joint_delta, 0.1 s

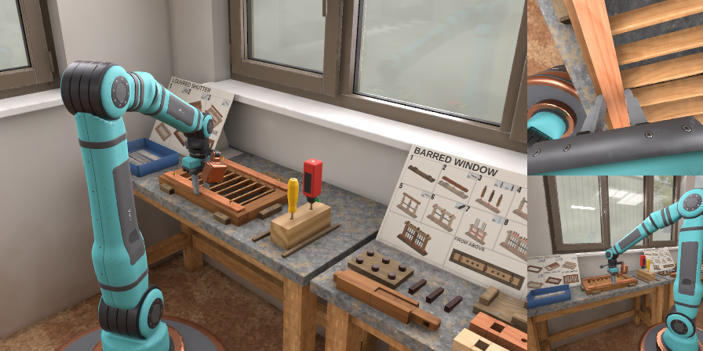R joints 7 -6 127 0 59 118, 537 -57 51, 0 0 -100, 82 -57 0, 31. Camera -942 -546 797, 90 17 -41, 18 -98 -1

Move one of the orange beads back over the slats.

R500500500500500500515
